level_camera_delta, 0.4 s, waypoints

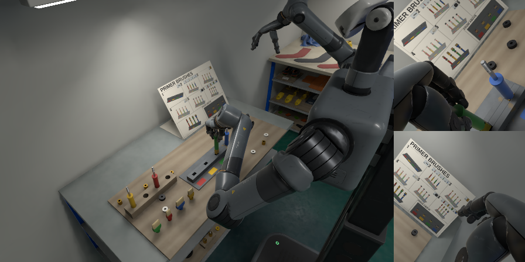R 294 449 1147, 0 100 0, -81 0 58, 96, tips 17 -13 122, 29 106 123, 6 107 125, -18 107 121. L 48 734 861, -2 100 1, 46 2 -89, 12, tips 17 -31 123, 24 -58 124, 6 -60 124, -13 -42 56. Camera 875, -4 63 78, 100 6 0

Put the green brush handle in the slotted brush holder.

R500500500 L500505500501501501489t502486496i500506498m500507497r500500500
